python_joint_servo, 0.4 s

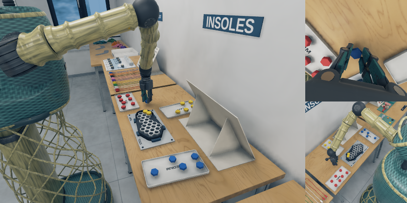R joints 107 8 43 101 103 44 -138, 659 67 48, -1 0 -100, 63 -78 0, 29. Torso joints 807. Base. Camera 329 -1034 641, 28 84 -47, 94 -34 -4
arm.servo_j([1.861, 0.132, 0.754, 1.768, 1.792, 0.776, -2.403])
arm.gripper.move(0.029)
torso.move(0.807)
base.move(0.000, 0.000, 0.000)

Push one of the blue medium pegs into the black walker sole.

arm.servo_j([1.978, 0.221, 0.734, 1.925, 1.790, 0.767, -2.319])
arm.gripper.move(0.018)
